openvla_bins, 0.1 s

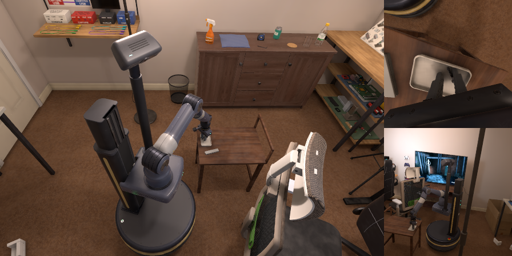R 93 80 1646, -3 67 74, -63 -59 50, 23. Base. Camera 1783, 4 -67 -74

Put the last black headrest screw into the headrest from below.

128 128 128 128 128 128 53 128 128 128
